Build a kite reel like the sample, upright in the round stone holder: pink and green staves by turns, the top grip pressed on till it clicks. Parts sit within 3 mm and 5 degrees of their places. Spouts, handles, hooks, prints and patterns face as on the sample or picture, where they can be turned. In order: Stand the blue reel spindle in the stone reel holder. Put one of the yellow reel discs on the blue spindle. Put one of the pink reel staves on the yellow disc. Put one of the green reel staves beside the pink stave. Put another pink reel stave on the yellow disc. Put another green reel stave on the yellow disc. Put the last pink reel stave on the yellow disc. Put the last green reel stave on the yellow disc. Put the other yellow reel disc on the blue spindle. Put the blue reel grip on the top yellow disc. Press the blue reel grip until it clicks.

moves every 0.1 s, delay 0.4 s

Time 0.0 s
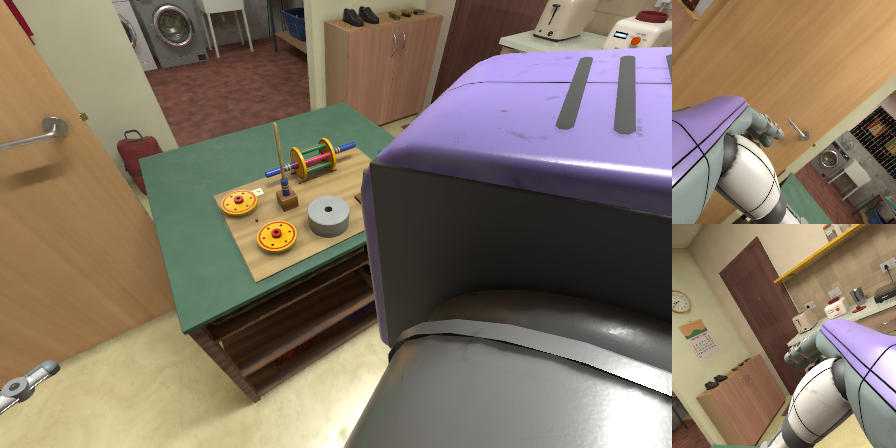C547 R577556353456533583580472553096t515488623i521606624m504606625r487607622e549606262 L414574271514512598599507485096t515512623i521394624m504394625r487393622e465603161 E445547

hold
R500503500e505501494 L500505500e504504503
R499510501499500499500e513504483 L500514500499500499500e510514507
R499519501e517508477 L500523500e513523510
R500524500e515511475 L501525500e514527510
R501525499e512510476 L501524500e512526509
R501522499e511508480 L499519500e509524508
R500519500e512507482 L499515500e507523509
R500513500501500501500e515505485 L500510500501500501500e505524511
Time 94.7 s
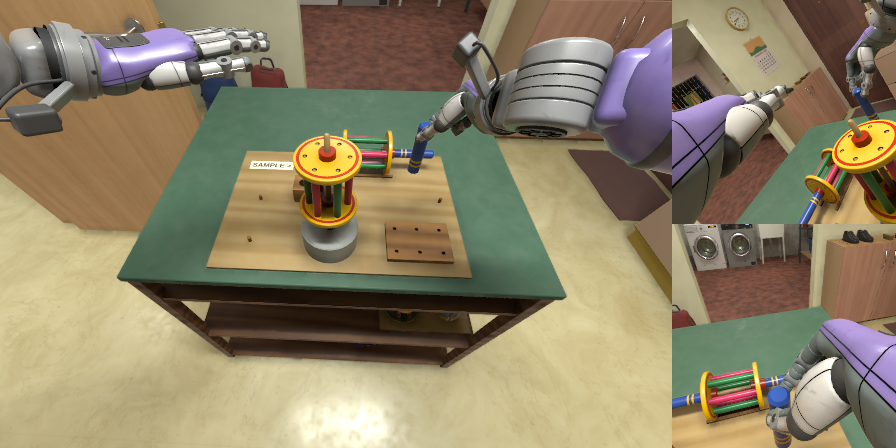C553 R536570351452582530553499585007t515532624i515563625m506544564r490541557e608520273 L461555337535588532435547440030t555396575i527356596m504347602r482355597e378526254 E503553

R464465489499496500500
R464466489500497500500
R463469488500497500500
R464475488500497500500
R471486491500497500500e479486508
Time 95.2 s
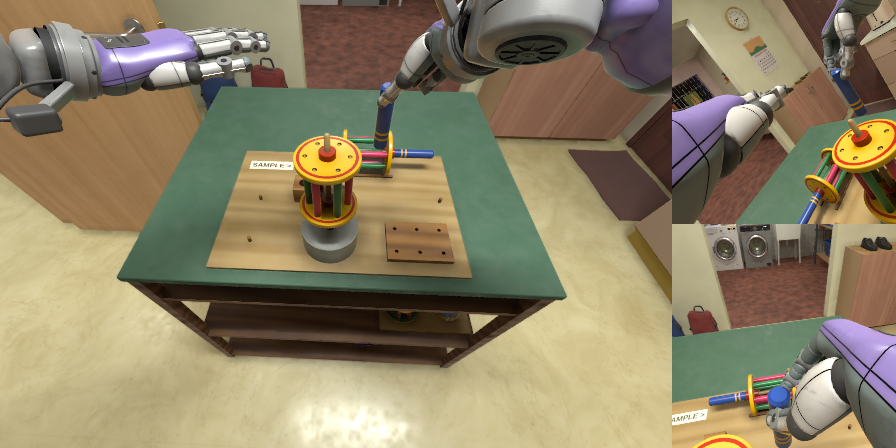C553 R517550344449582527547500588007t515532624i515563625m506545562r490542556e600508279 L461555337535588531435547440030t555396575i527356596m504347602r482355597e378526254 E503553

R482501494
R492508497
R498506499500499501500
hold
hold
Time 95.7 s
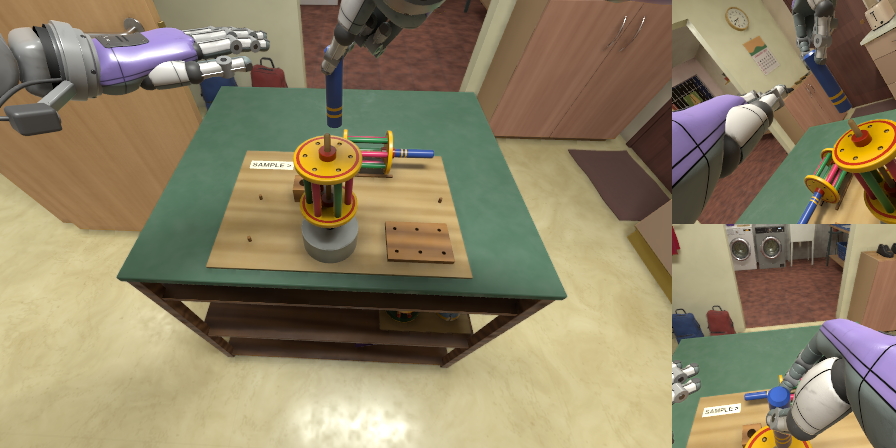C553 R499538338449582524542500591007t515532624i515563625m506545562r490542556e587498284 L461555337535588532435547440030t555396575i527356596m504347602r482355597e378526254 E503553

hold
R499501501
R499502501
R499504500
R499505500
R499505500
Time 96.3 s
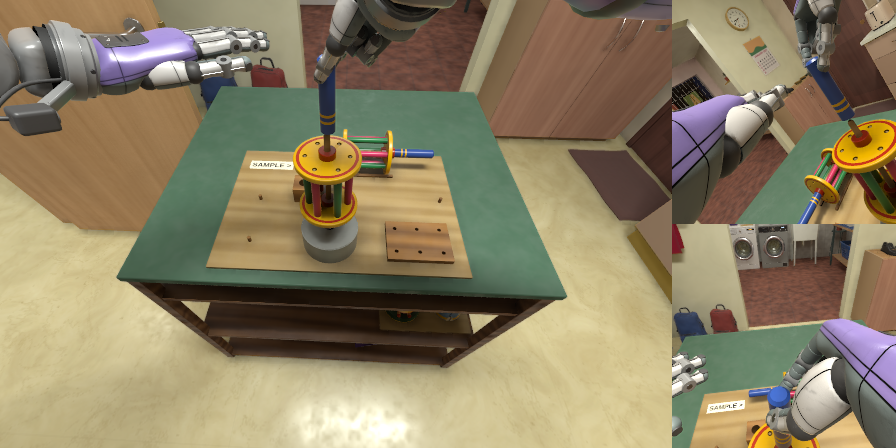C553 R498540338448582524541500591007t515532624i515563625m506545562r490542556e586499285 L461554337535588532435547440030t555396575i527356596m504347602r482355597e378526254 E503553

R500505500
R500504500
hold
hold
hold
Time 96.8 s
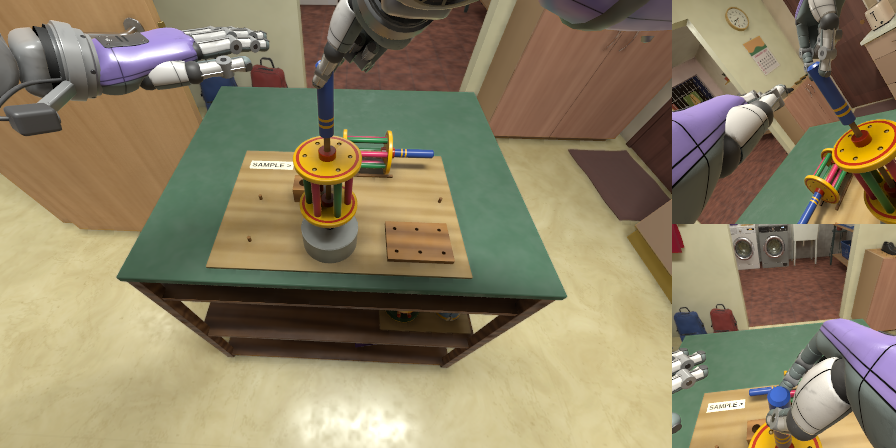C553 R497542338448582524541500591007t515532624i515563625m506545562r490542556e585500286 L461554337535588532435547440030t555396575i527356596m504347602r482355597e378526254 E503553

R500505500
R500511500
R500513500
R500512500
R500508499
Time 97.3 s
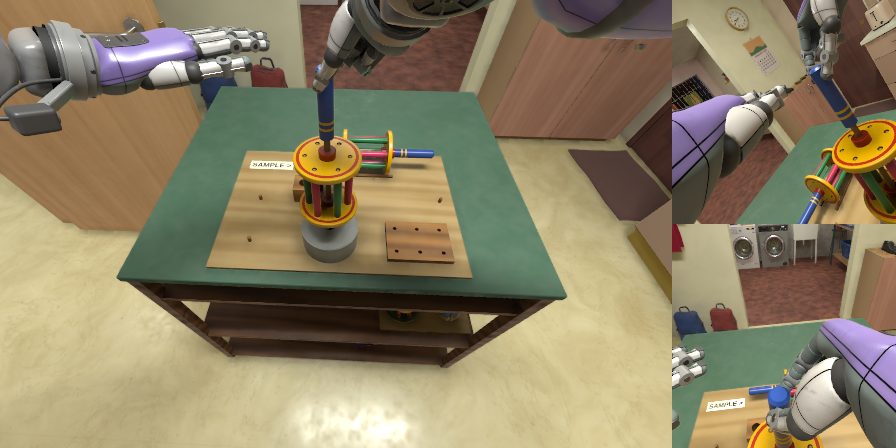C553 R497543338448582524541500591007t515532624i515563625m506545562r490542556e585500286 L461554337535588532435547440030t555396575i527356596m504347602r482355597e378526254 E503553

hold
hold
hold
R500499501t501507498i501493498
Rt499500500i500499500
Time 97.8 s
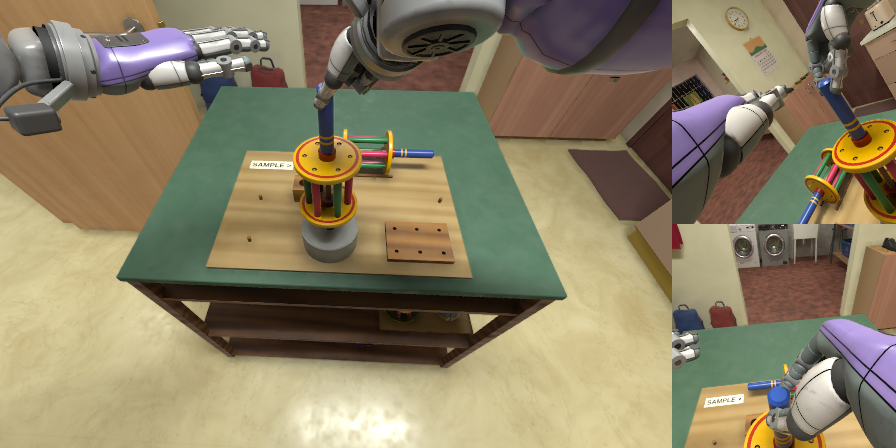C553 R497548338448582524541500591007t515532624i515563625m506545562r490542556e585504288 L461554337535588532435547440030t555396575i527356596m504347602r482355597e378526254 E503553

R500499500t500499500i500501500
R502499499t500498500i500501500
R508497496t500498500i500502500e506495494
R515494493t500501500i500499500
R522489490t500495500i500505500m500500501r500500501
R528486487t501490500i500510500m500499505r500499505 L502500500
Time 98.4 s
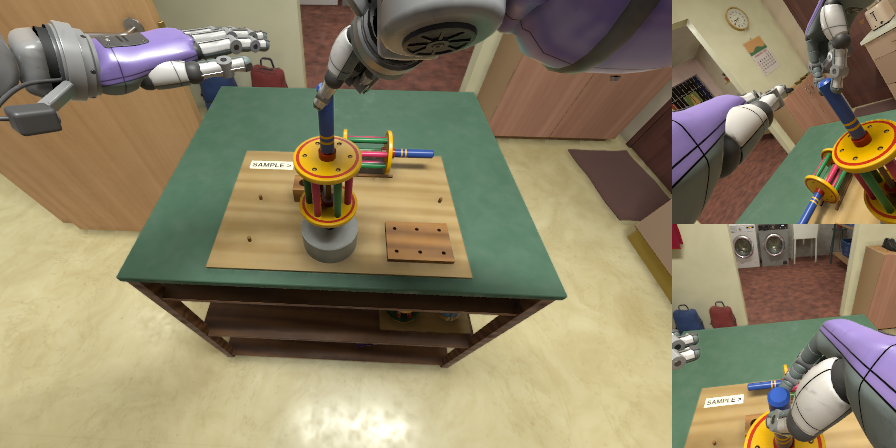C553 R497548338448582524541500591010t514530625i515564626m506545562r490542556e585504288 L461554337535588532435547440030t555396575i527356596m504347602r482355597e378526254 E503553

R533490485500500499500t501484500i500516500m500499504r500498506 L513500501
R538495482t500482500i500518500m500498508r500498507e533503470 L526500502
R540500482t500486500m500499507r500499505e535507466 L540499504
R540503482m500500506r500500504e534510463 L551497505
R531503486m500501504e525511470 L554496505e525497542
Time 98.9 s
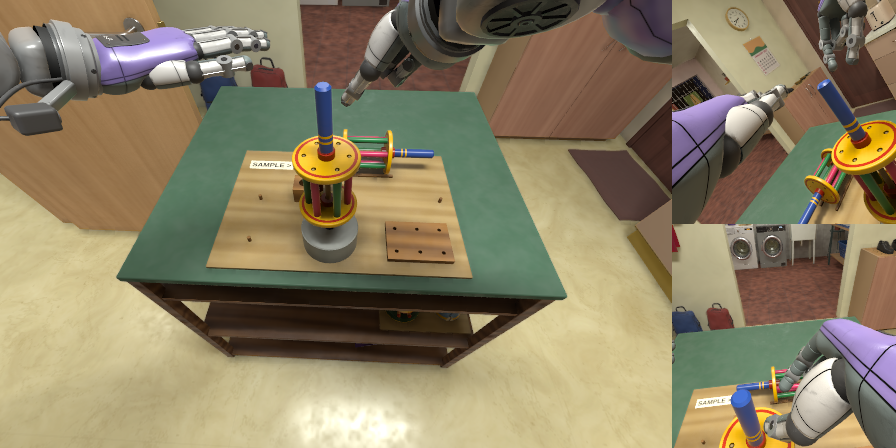C553 R508543333448582524542500591020t515523625i515571626m506544565r490541559e594502281 L462554337535588532435547440030t555396575i527356596m504347602r482355597e378526254 E503553

R521501490 L553497504
R510500495 L550500505501500500500
L545506504
L528513503
L513519501
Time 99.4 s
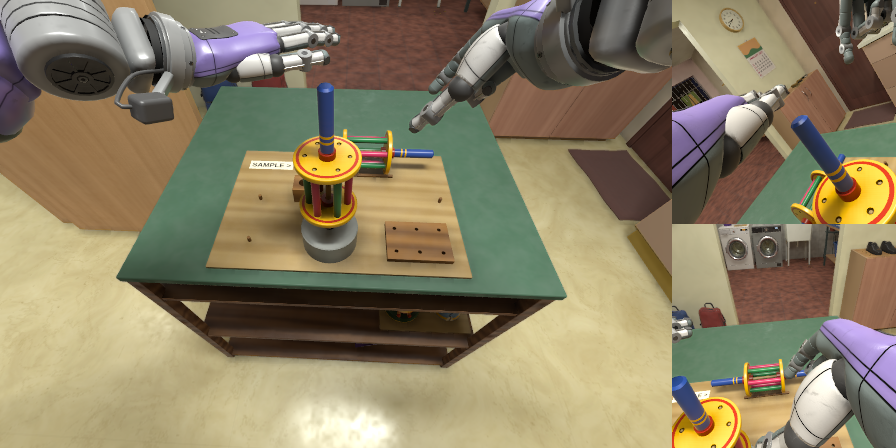C553 R527543324448582524542500591044t515507625i515587626m506544574r490540566e612506263 L486553340534589531435546440030t555396575i527356596m504347602r482355597e387525271 E503553

L504513500
L500504500
hold
hold
L499505500
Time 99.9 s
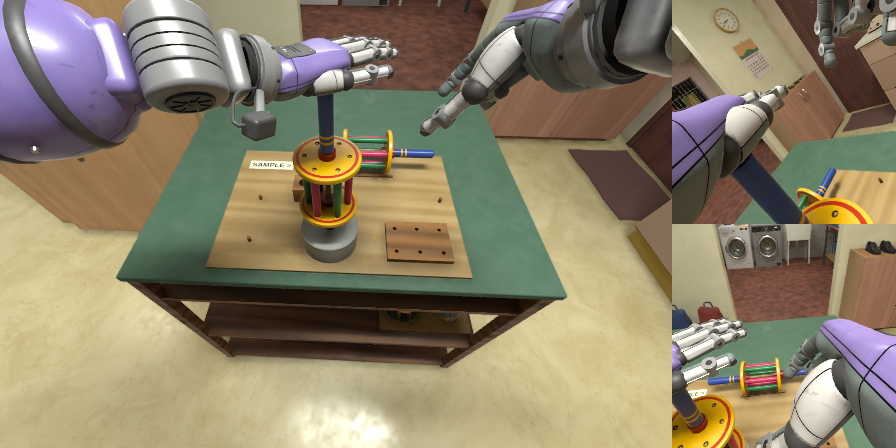C553 R529543323448582524542500591044t515506625i515587626m506544574r490540566e614507261 L503559341534588532435547440030t555396575i527356596m504347602r482355597e400530286 E503553

L499509500
L499510500
L500509500500501500500
L500508500
L500507500
L500509501
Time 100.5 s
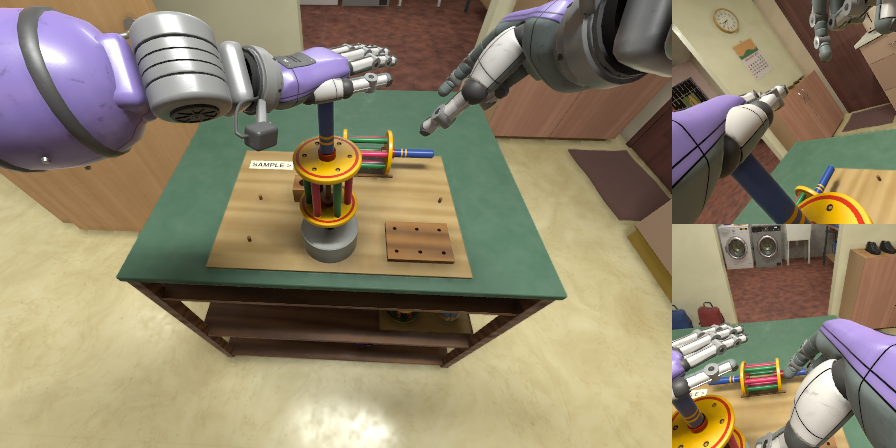C553 R529543323448582524542500591044t515506625i515587626m506544574r490540566e614507261 L503562341534588532435547440030t555396575i527356596m504347602r482355597e400532286 E503553

L500511501
hold
hold
L499510501
hold
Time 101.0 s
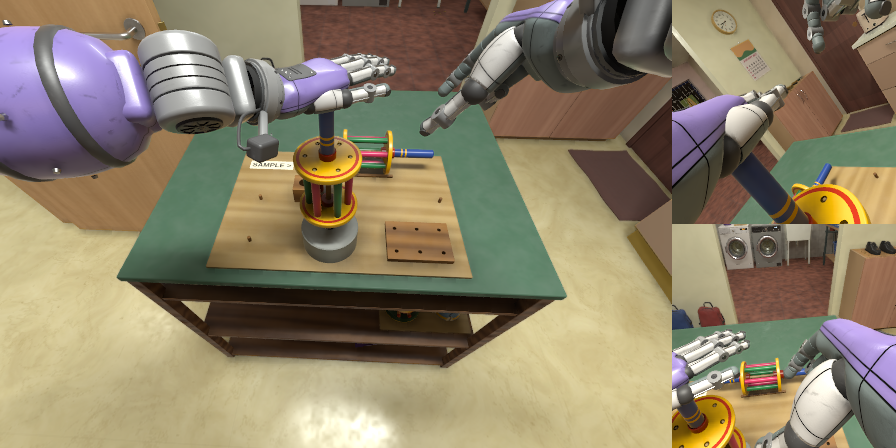C553 R529543323448582524542500591044t515506625i515587626m506544574r490540566e614507261 L503564341535588532434547441030t555396575i527356596m504347602r482355597e400534286 E503553

L499508501
L499499501e500495500
L499488501
L495476501
L488470499
L473477497
L457487496
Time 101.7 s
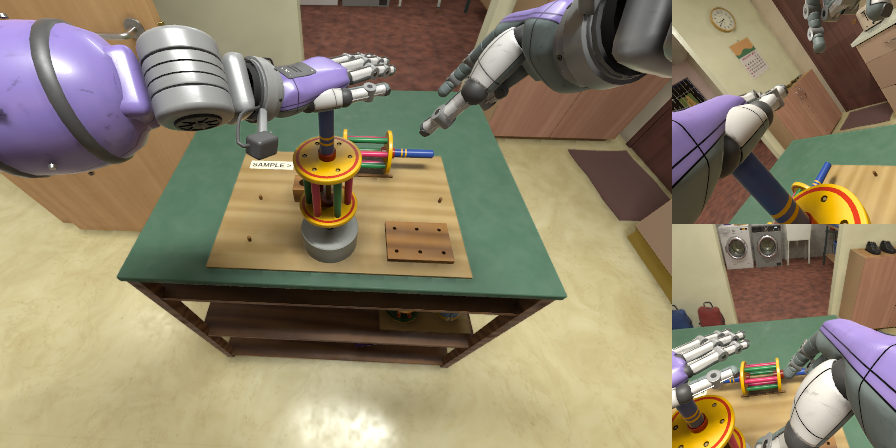C553 R529543323448582524542500591044t515506625i515587626m506544574r490540566e614507261 L503563341534589531434546441030t555396575i527356596m504347602r482355597e400533285 E503553

L448495496
L447497495
L449498495
L450499496
L458498497
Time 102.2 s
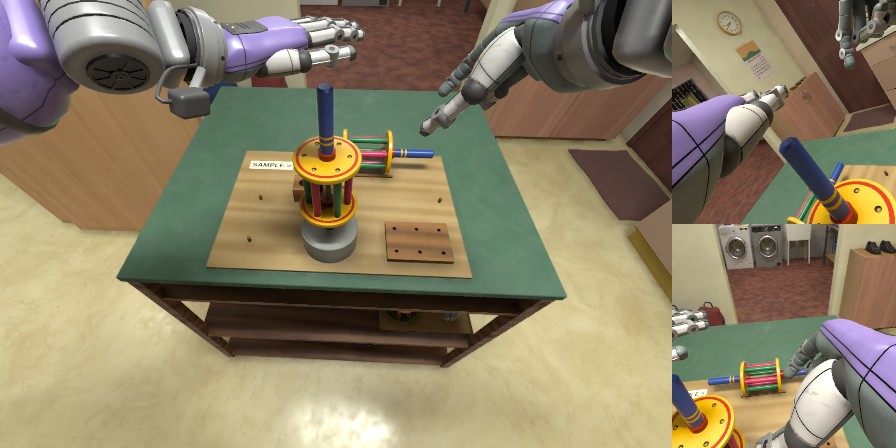C553 R529543323448582524542500591044t515506625i515587626m506544574r490540566e614507261 L488552340535588532434547441030t555396575i527356596m504347602r482355597e391526277 E503553

L471498497
L485499499
L496500500
hold
hold
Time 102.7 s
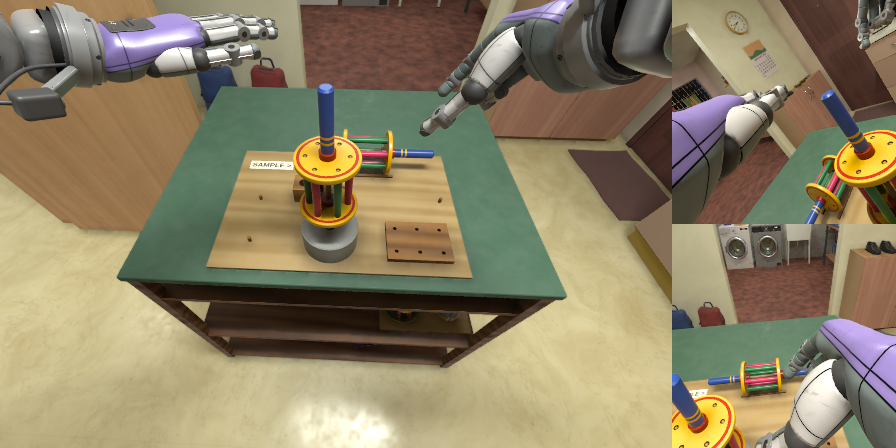C553 R529543323448582524542500591044t515506625i515587626m506544574r490540566e614507261 L463551338535588532435548441030t555396575i527356596m504347602r482355597e379525256 E503553

hold
hold
hold
hold
hold
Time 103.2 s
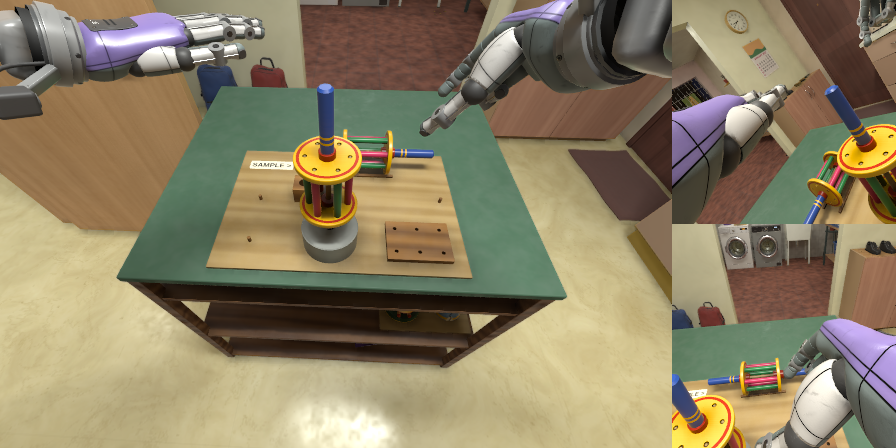C553 R529543323448582524542500591044t515506625i515587626m506544574r490540566e614507261 L460551337535588532434547441030t555396575i527356596m504347602r482355597e378526254 E503553

hold
hold
hold
hold
hold
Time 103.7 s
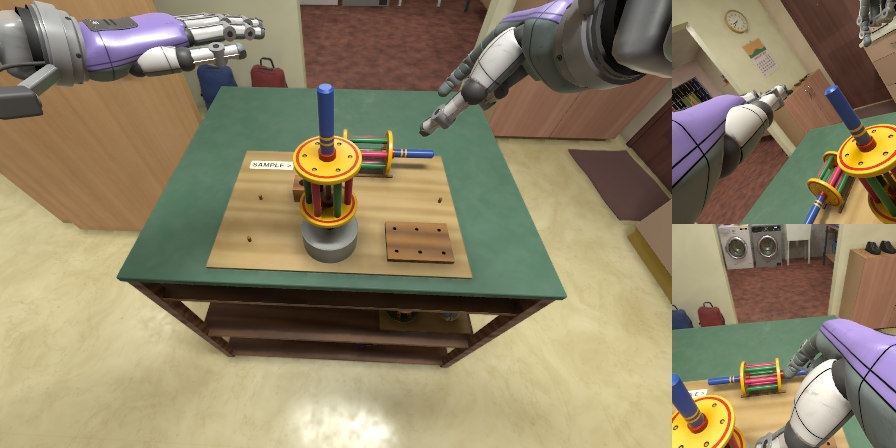C553 R529543323448582524542500591044t515506625i515587626m506544574r490540566e614507261 L461551337535588532434547441030t555396575i527356596m504347602r482355597e378526254 E503553

done
